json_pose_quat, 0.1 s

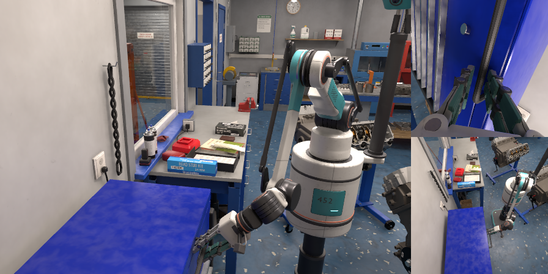R 540 -452 1115, -2 -72 -69, -2 -69 72, 29. Camera 1334 -321 1775, -93 -15 -34, -16 99 1
{"arm": {"position": [0.540, -0.452, 1.115], "rotation": [0.393, 0.920, -0.011, -0.005], "gripper": 0.029}}

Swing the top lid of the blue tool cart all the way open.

{"arm": {"position": [0.541, -0.454, 1.114]}}
